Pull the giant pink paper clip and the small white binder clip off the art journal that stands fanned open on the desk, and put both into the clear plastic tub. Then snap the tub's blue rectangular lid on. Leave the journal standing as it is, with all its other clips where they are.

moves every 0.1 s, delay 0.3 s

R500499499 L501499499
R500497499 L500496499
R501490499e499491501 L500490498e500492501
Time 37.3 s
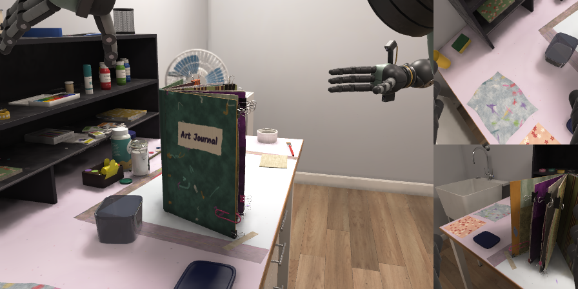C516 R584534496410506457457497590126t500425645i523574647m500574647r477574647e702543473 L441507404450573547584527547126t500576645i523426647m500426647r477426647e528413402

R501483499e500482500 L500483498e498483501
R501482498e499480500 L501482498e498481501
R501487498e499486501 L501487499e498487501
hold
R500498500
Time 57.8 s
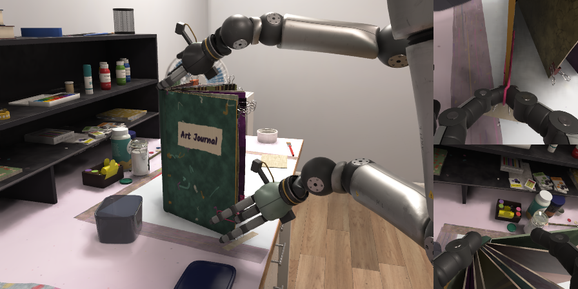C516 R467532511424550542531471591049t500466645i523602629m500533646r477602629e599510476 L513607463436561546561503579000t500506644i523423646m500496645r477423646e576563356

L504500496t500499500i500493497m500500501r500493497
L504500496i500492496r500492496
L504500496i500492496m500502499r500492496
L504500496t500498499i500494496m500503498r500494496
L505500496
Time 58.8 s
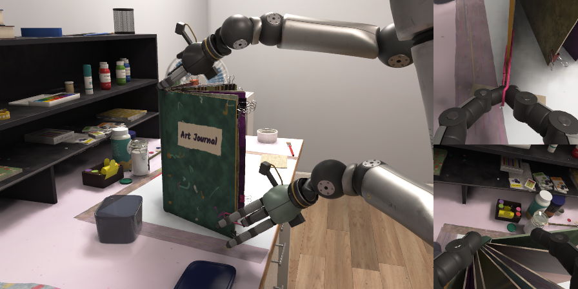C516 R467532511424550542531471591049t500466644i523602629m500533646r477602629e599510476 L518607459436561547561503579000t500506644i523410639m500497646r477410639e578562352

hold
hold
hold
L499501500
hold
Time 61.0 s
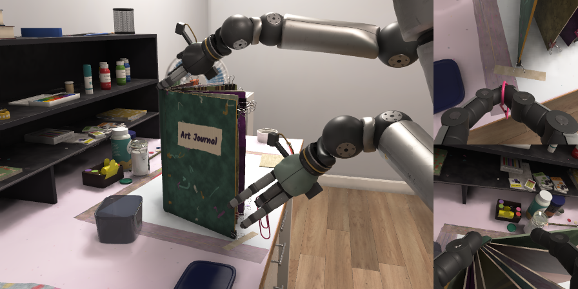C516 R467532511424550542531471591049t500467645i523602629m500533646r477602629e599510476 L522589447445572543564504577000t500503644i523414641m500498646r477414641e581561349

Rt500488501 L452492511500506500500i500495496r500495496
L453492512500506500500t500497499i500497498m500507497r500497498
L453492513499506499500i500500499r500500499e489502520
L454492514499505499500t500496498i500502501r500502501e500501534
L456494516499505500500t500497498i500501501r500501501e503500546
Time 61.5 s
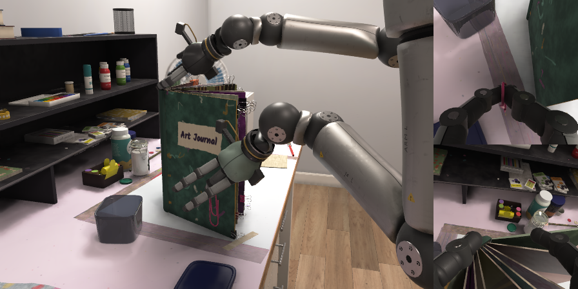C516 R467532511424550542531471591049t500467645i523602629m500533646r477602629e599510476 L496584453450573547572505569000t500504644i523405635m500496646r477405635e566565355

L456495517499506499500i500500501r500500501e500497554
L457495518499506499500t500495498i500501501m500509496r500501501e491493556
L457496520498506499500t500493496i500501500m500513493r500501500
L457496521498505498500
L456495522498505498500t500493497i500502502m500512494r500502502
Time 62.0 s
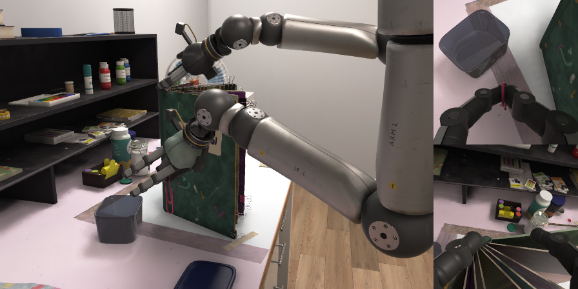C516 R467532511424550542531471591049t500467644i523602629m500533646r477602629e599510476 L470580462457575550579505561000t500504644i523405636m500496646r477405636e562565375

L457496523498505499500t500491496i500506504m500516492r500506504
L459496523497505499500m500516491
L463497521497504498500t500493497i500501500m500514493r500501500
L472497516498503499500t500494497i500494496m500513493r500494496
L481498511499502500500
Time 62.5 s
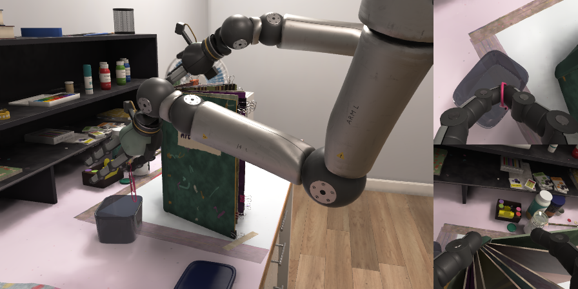C516 R467532511424550542531471591049t500467644i523602629m500533646r477602629e599510476 L447578474465578551585504552000t500504644i523409639m500496647r477409639e546558399

L491499506t500495498m500511495
L498499502500500500500t500497499m500507497
Lt500498499i500497498m500506497r500497498
Lt500499500i500497497m500505498r500497497
Li500496497r500496497
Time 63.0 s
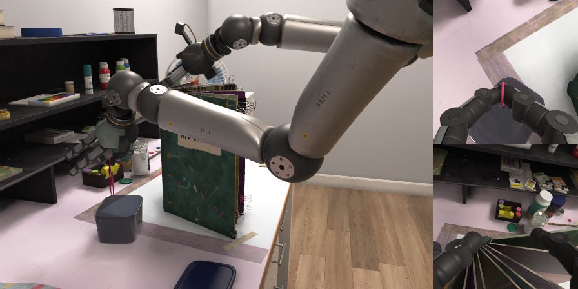C516 R467532511424551542531471591049t500467644i523602629m500533646r477602629e600510476 L436577480468581550587504548000t500504644i523407637m500496647r477407637e531550407

Lt500498499i500496497r500496497
Lt500498499i500495496m500504498r500495496
Lt500499499i500496496m500503498r500496496
L501501501
Lt500498499m500505498
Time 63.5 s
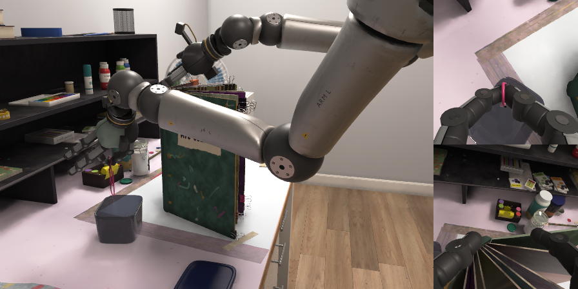C516 R467532511424550542531471591049t500467644i523602629m500533646r477602629e599510476 L436577480468581550587504548000t500505645i523404635m500496647r477404635e531550407

L500500500t500496498i500498498m500507497r500498498
Lt500495498i500499499r500499499
L500505500t500493497i500501500m500510495r500501500
L501515501t500496499i500499499m500506497r500499499
Rt500487502 L502525501500501500500t500497499
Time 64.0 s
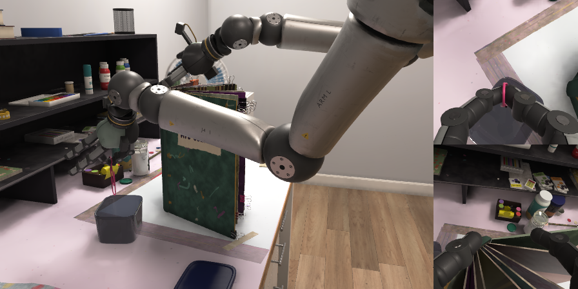C516 R467532511424550542531471591049t500467644i523602629m500533646r477602629e599510476 L436577480468581550587504548000t500505644i523405636m500497646r477405636e531550407

L502529501
L501531501t500498499i500495496m500506498r500495496
L501530501t500498499m500505498
L502526499
L503519495t500498499i500494495m500503498r500494495
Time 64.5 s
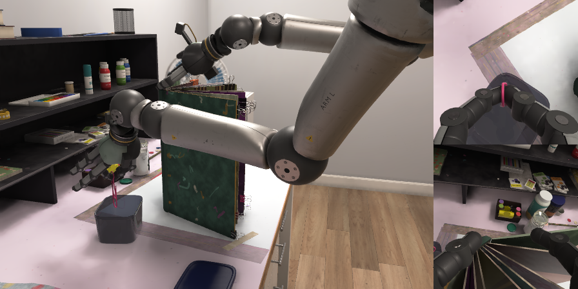C516 R467532511424550542531471591049t500466645i523602629m500533646r477602629e599510476 L437589481469581551588504547000t500504644i523409638m500496646r477409638e533551407

L504512491m500504498
Rt500488501 L506508488m500505498
L507506486t500495498i500495496m500510496r500495496
L507506486t500494497i500497498m500512494r500497498
L507506487t500493497i500498499r500499499e507506491
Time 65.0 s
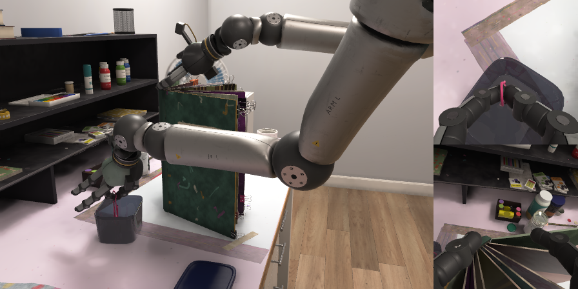C516 R467532511424550542531471591049t500466645i523602629m500533646r477602629e600510476 L438599479469580551588504548000t500506645i523407637m500494647r477407637e535553405

L508506486i500499499m500514493
L507503486t500490495i500501500m500517491
L506501487t500489495i500502501m500519491r500503502
L504499491t500490496i500507504m500517492r500507504
L502500495t500494497i500507504m500512494
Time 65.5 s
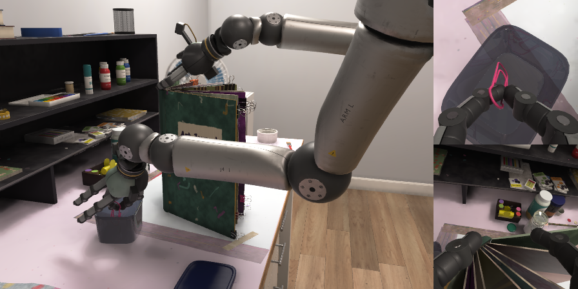C516 R467532511424550542531471591049t500467645i523602629m500533646r477602629e599510476 L442603471469580551588504548000t500506645i523406636m500494648r477406636e540556400

L501500499t500499500i500505503m500501499r500503502
Li500497498m500507496r500496498
Lt500495498i500495497m500512494r500495497
Lt500493497i500497499m500515493r500499499
Lt500491496i500502501m500518492
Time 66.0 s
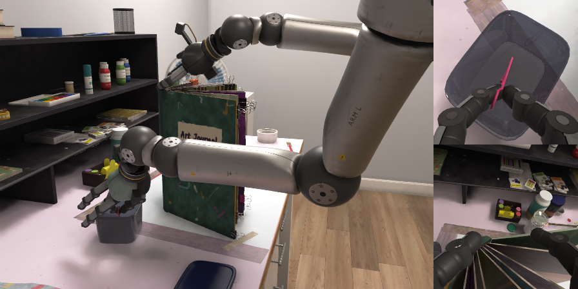C516 R467532511424550542531471591049t500467645i523602629m500533646r477602629e599510476 L444603467469580551588504548000t500505645i523413640m500493648r477412640e544557399

Lt500491496i500504503m500519491r500503502
Li500502501m500518491r500504502
Lt500497498i500506504m500509496r500507504
Li500504502r500505503
Lt500503499i500497498m500503497r500497498
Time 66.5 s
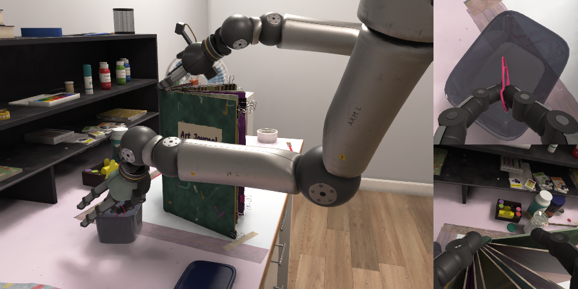C516 R467532511424550542531471591049t500467645i523602629m500533646r477602629e599510476 L444603467469580551588504548000t500505645i523411639m500493648r477410639e544557399

Lt500510500i500489493m500494498r500488492
Lt500514501i500484488m500489499r500487491
Lt500513501i500489492m500487501r500488491
Lr500492494
Li500496496m500496500r500494496
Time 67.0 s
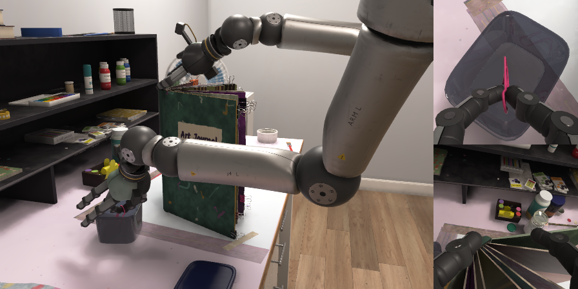C516 R467532511424550542531471591049t500467645i523602629m500533646r477602629e599510476 L444603467469580551588504548000t500510644i523407637m500492646r477408637e544557399

Li500496496
hold
Li500498498
Lr500498498
L500500501r500498498e491504488
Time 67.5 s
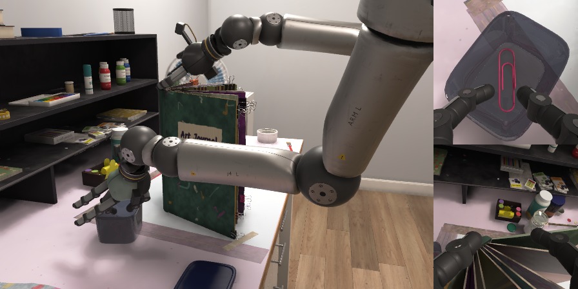C516 R467532511424550542531471591049t500467645i523602629m500533646r477602629e599510476 L444603467469580551588504548022t500520645i523401633m500481647r477397629e544557399

Li500495495e484506478
L499500499e481505476
Le480503477
Le479502477
L501500501e477500477
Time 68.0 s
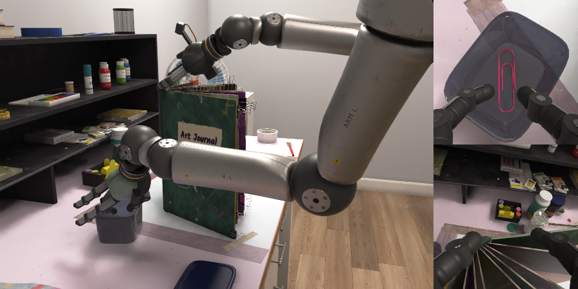C516 R467532511424550542531471591049t500466644i523602629m500533646r477602629e599510476 L444603468469581550588504548022t500521645i523403634m500481647r477399631e541559394

Le475498477
Le474495478
L500500501e472493477
L500499501e470491478
Li500498498e470488479
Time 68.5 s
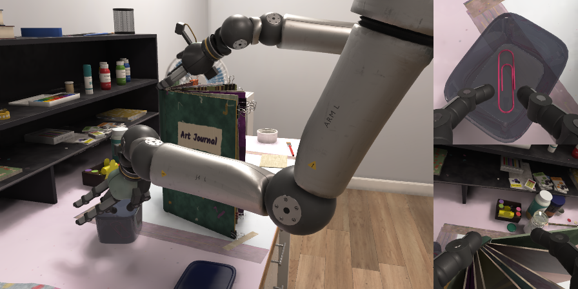C516 R467532511424550542531471591049t500466644i523602629m500533646r477602629e599510476 L444603468468581550588505548022t500521645i523402633m500481647r477399631e529560381

L501500501e469485480
Le469483482
L501495500i500497498e475485487
L500484500e485490495
L503474499i500496497
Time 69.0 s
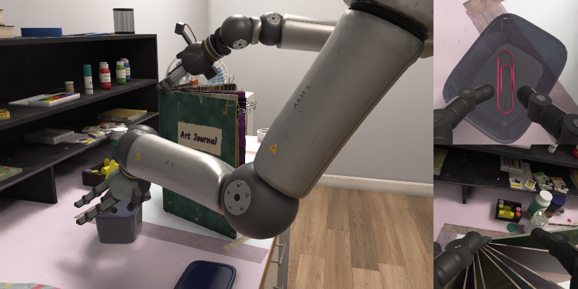C516 R467532511424550542531471591049t500467644i523602629m500533646r477602629e599510476 L444603468468581550588505548022t500521645i523403634m500481647r477399631e513554368

L509467496i500495496
L519472490501498499500
L532487482501496499500
L542501476501494499500e526514469
Rt500487502 L545506474502494500500
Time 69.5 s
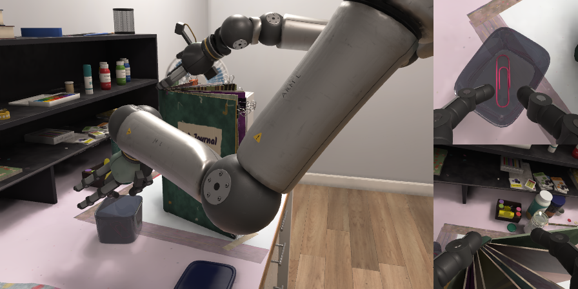C516 R467532511424551542531471591049t500467644i523602629m500533646r477602629e600510476 L446593467468580550588504548022t500521645i523400631m500481647r477399631e507550364

L546507476502494500500
L547508478502493499500
L547509483502493500500e517496460
L546509488502493501500e495485461
Rt500487501 L544509492502493501500e469474470
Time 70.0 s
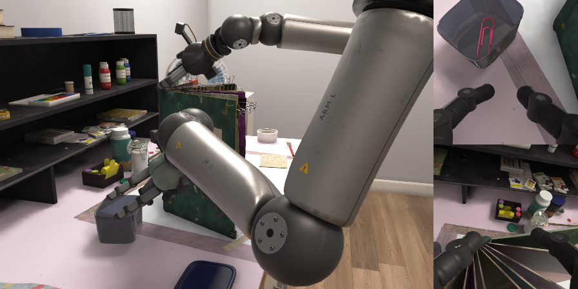C516 R467532511424550542531471591049t500466645i523602629m500533646r477602629e599510476 L467591455464579549582502557022t500521645i523397629m500481647r477399631e521556348

L537509496502493500500e458472487
L529508498501494500500e462478504
L528507501501495500500e467484516
L527507501501495500500
L524507502501495500500
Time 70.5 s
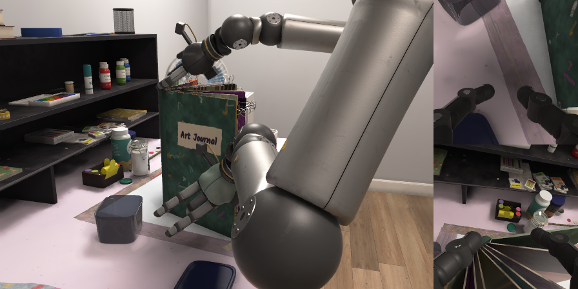C516 R467532511425550542531471591049t500466645i523602629m500533646r477602629e599510476 L492596448456577546573500568022t500521645i523397629m500481647r477399631e515548331

L522507503500495500500
L522507503500495501500
L523507503500495501500
L523507504500496500500e489494564
L522506506500497499500e485483565
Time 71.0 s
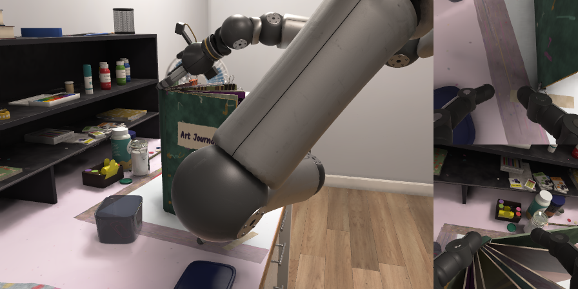C516 R467532511424550542531471591049t500466645i523602629m500533646r477602629e599510476 L505600449451576543566500575022t500521645i523397629m500481647r477399631e500542345

R502514500t500488501 L512505504500497501500e483472562
L507504503499497501500e490473553
L508503503499497501500e497480544
L511503503499497501500e502486536
L511502504500497501500
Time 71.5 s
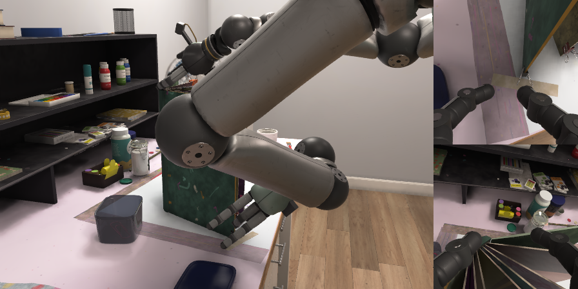C516 R467532511424550542531471591049t500466645i523602629m500533646r477602629e599510476 L513603451447574541561500579022t500521645i523397629m500481647r477399631e491534379

L512502504
L511503504499498500500
L515505510500496502500e513503518
L524508523500493504500
L527510534500491506500
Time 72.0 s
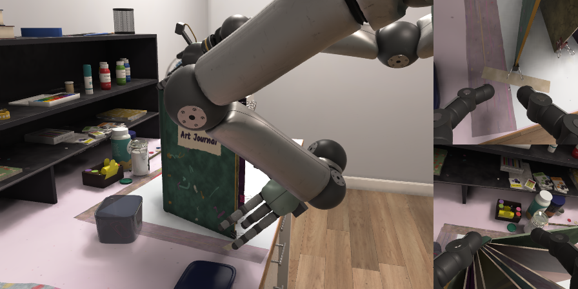C516 R467532511424550542531471591049t500467644i523602629m500533646r477602629e599510476 L518604454444573539558501582022t500521645i523397629m500481647r477399631e492526398

L523510540500491507500
Rt500487502 L516508542500492508500
L510506542499493508500
L508506543500494508500
L506506543500494507500
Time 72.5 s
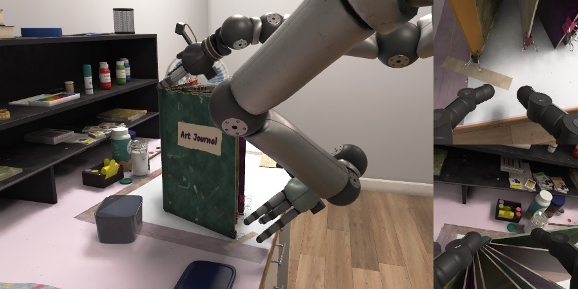C516 R467532511424550542531471591049t500466644i523602629m500533646r477602629e599510476 L529609470432567530545506589022t500521645i523397629m500481647r477399631e508532413

L504505537500495506500e552517507
L503504527500497505500e547511506
L502502516500499504500e532506503
Rt500488501 L500501507
hold
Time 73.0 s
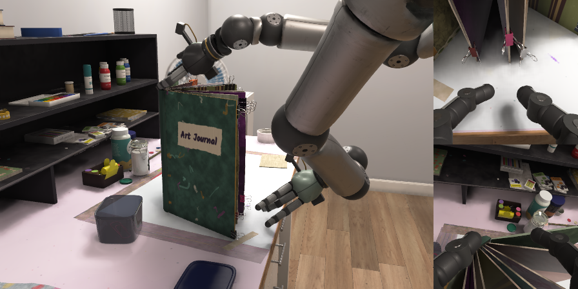C516 R467532511424550542531471591049t500466645i523602629m500533646r477602629e599510476 L533612492420557520532512594022t500521645i523397629m500481647r477399631e536543419

hold
hold
Rt500488501 L499499500
hold
L498498499
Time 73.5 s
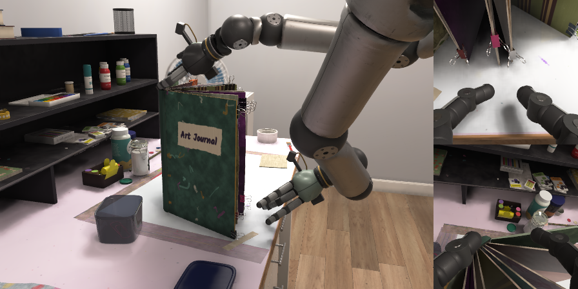C516 R467532511424550542531471591049t500466645i523602629m500533646r477602629e599510476 L533612495419555520532513594022t500521645i523397629m500481647r477399631e544544420

hold
Rt500489501
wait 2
L493505502t500496500m500503500r500498498
L486509504t500498500m500502500
L483510504t500493498i500502502m500510497r500499499
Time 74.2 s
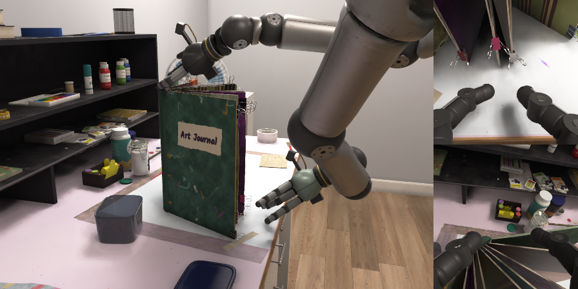C516 R467532511424550542531471591049t500466644i523602629m500533646r477602629e599510476 L533612495419555520532513594022t500521645i523397629m500481647r477399631e543544420

L486509504t500498500i500501500m500501500r500498498
L492505502t500498500m500501500
L497501500t500492498i500501501m500510497r500499499
Lt500499500i500497497m500500501r500497497
Lt500497499i500497497m500504499r500497497
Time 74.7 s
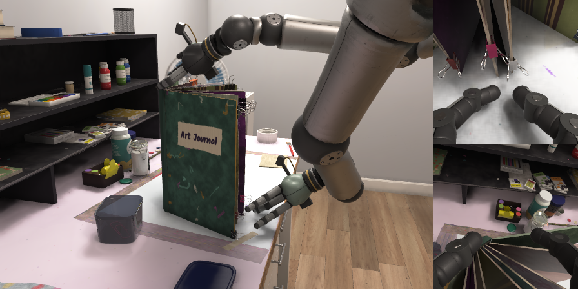C516 R467532511424550542531471591049t500467644i523602629m500533646r477602629e599510476 L526616497419555519531513594013t500516645i523399631m500486646r477400632e544546418

Lt500503501i500496497m500495502
L496500501500499500500m500497501r500497498
L493500502
L492501502r500496496
L491501502500499500500r500498498
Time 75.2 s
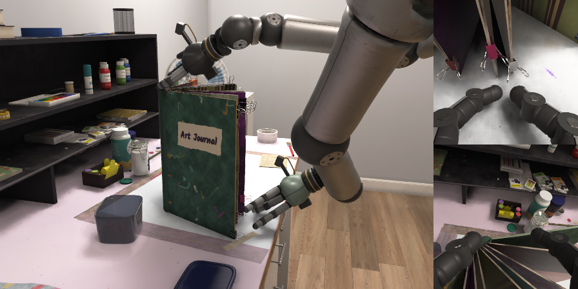C516 R467532511424550542531471591049t500467644i523602629m500533646r477602629e599510476 L526616497419555520532513594008t500514644i523400631m500488646r477401632e544547418

L491500502
L493500501
hold
hold
hold
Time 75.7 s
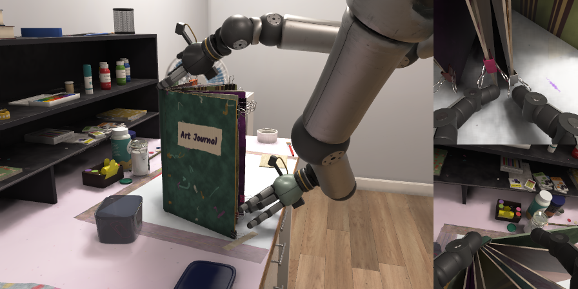C516 R467532511424550542531471591049t500467644i523602629m500533646r477602629e599510476 L522616498418555518530513594011t500516645i523397629m500486646r477398629e544546418

Rt500488502
Lm500498501
hold
hold
L498500501t500498500m500501501
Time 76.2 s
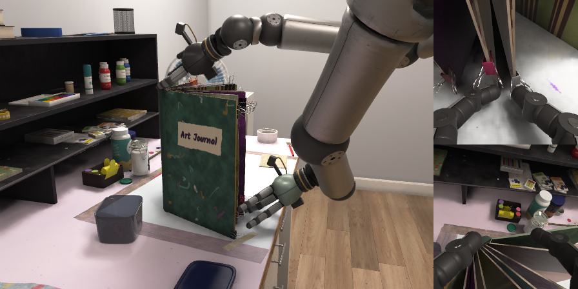C516 R467532511424550542531471591049t500467644i523602629m500533646r477602629e599510476 L521616498418555518530513594011t500516645i523397629m500487646r477397629e544546417

L498500502t500495500m500504501
hold
Lt500495500m500504500
Lt500499499m500502499
Rt500489501 Lt500496498i500503503m500507497r500503502
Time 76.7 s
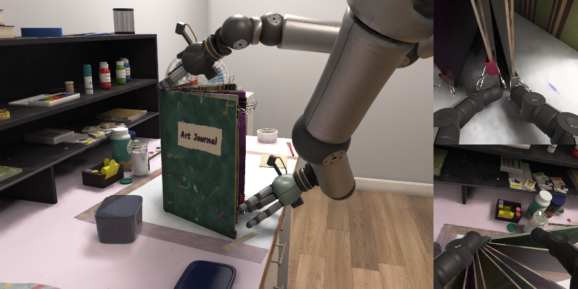C516 R467532511424550542531471591049t500466645i523602629m500533646r477602629e599510476 L521616499418555518530513594005t500513645i523397629m500490646r477397629e545546418

Li500505504m500506497r500505504
Lt500494498i500505504m500508497r500505504
Lt500494498i500504503m500507497
Lt500494498i500505504m500508497r500504503
Lt500494498i500505504m500509496r500504503
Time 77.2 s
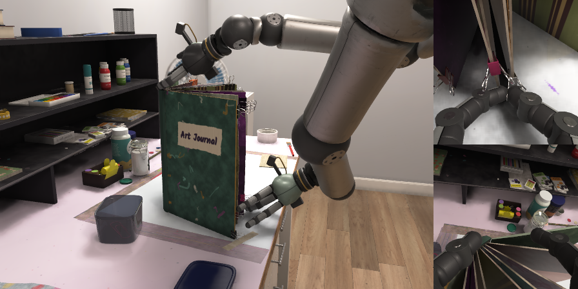C516 R467532511424550542531471591049t500466645i523602629m500533646r477602629e599510476 L521616499418555518530513594000t500510644i523400632m500495645r477401632e545546418

Lt500493497i500505504m500511495r500504503
Lt500492497i500504503m500512494r500504503
Lm500513493r500504503
Lt500491496m500515493r500504503
Lt500490496i500502501m500516492r500504503
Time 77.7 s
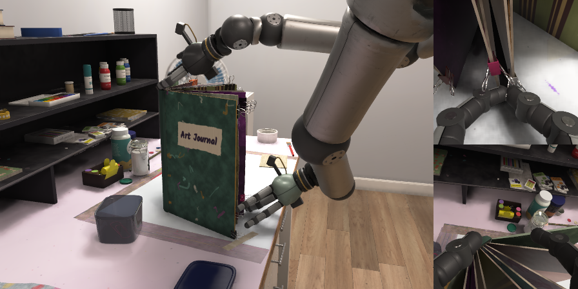C516 R467532511424550542531471591049t500467645i523602629m500533646r477602629e599510476 L521616499418555518530513594000t500508644i523407637m500496645r477406636e544546418

Rt500488501 Lt500490495m500517491r500504502
L501499500t500489495i500502501m500518490r500503502
L502499499t500488494i500503502m500519489r500503502
L503500499i500504502m500520488r500502501
L505500499t500487493i500504502m500521487r500503501
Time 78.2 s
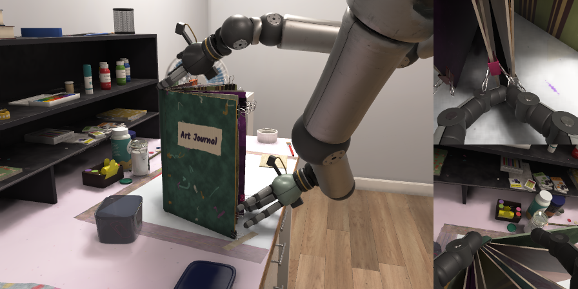C516 R467532511424550542531471591049t500467645i523602629m500533646r477602629e599510476 L521616499418555518530513594000t500508643i523410639m500496645r477412640e544546418

L507500499t500486493i500504502m500523486r500503501
Rt500488501 L509500499500500499500
L510500499t500485492i500503502m500525484r500502501
L511499498
L512498497t500484491i500503502m500527482r500503502
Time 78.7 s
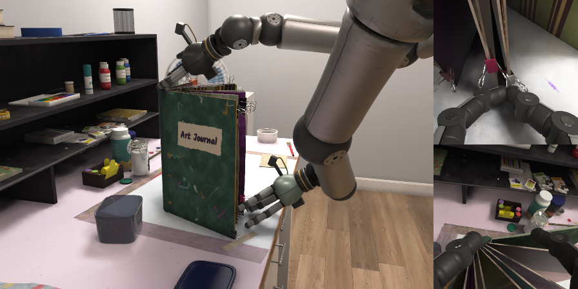C516 R467532511424550542531471591049t500467644i523602629m500533646r477602629e600510476 L522616498418554518530513595000t500507643i523415641m500496645r477416642e545546418

L514497496
L513495495t500488494i500503501m500521488r500504502
L514494495t500494497i500503501m500512493r500505502
L514493494m500512494
L513493494i500502501r500502501
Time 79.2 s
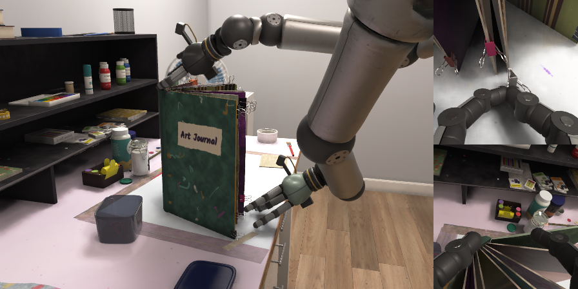C516 R467532511424550542531471591049t500466644i523602629m500533646r477602629e599510476 L528616497419555518530513595000t500507643i523419644m500497645r477419643e547546418

L508495497t500493497
hold
L500500499
hold
hold
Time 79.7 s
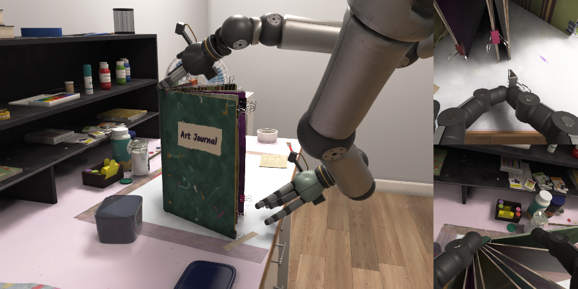C516 R467532511424550542531471591049t500466644i523602629m500533646r477602629e599510476 L534613495419555518530513595000t500508644i523422645m500496645r477423645e547545420

hold
R501503499 L502494493502500497500
R501492499t500489502 L505487485504501493500
R501480497 L506483473505503490500t500492496m500514492e449481506
R503470496t500497501 L505482462504504489500t500489495m500518490r500499500e440472505
R518469500t500506499 L500483452502506491500t500486493m500522487e440471498
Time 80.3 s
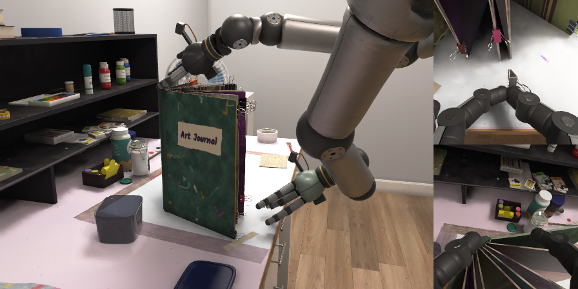C516 R467532511425550542531471591049t500466644i523602629m500533646r477602629e599510476 L535613495419555518530512595000t500508644i523423645m500496645r477423645e545544420

R534472504500500500500t500508499 L496486446500508493500t500484492m500524485e442474487
R546477508499501501500 L492489445498510495500t500482490m500526482e446478479
R551481509499502501500t500505499e531519516 L489491447498511496500t500482490m500528481r500501500e455477481
R553488508498503502500e533524512 L481491450498510496500e459474481
R553493507496505504500e532528505 L472490455497509496500e458476472
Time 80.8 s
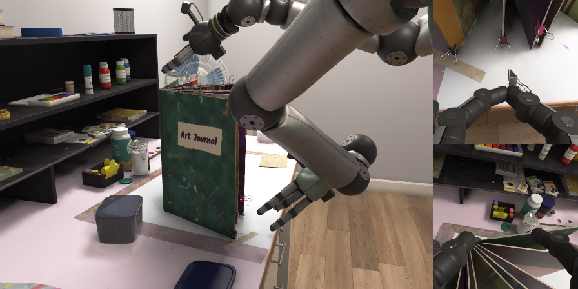C516 R474519511426552543530469590055t500461646i523602629m500533646r477602629e604510481 L536604473433568530541500591000t500508644i523423645m500497645r477422645e515530421

R553497506495507505500e531531500 L464491466497508496500e454488447
R550498504495508506500e528529496 L460493479497506496500e459506421
R540500503496506505500 L464495487498504498500e474519417
R525500501498504503500 L476496494500503500500e492521440
R518501502498503501500 L486497500500502500500e504524453
